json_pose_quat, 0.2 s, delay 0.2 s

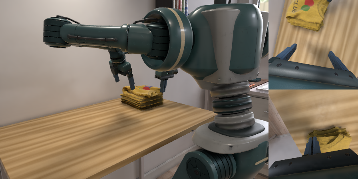R 481 -113 898, 14 3 -99, -22 98 0, 3. L 445 147 975, 25 -32 -91, -96 -21 -18, 110. Base. Camera -465 598 1186, 85 -47 -23, -49 -87 -2
{"right": {"position": [0.481, -0.113, 0.898], "rotation": [0.070, -0.109, 0.992, 0.006], "gripper": 0.003}, "left": {"position": [0.445, 0.147, 0.975], "rotation": [0.047, 0.751, -0.627, 0.202], "gripper": 0.110}, "base": [0.000, 0.000, 0.000]}

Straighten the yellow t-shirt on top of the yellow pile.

{"right": {"position": [0.484, -0.112, 0.893], "rotation": [0.069, -0.109, 0.992, 0.007], "gripper": 0.004}}
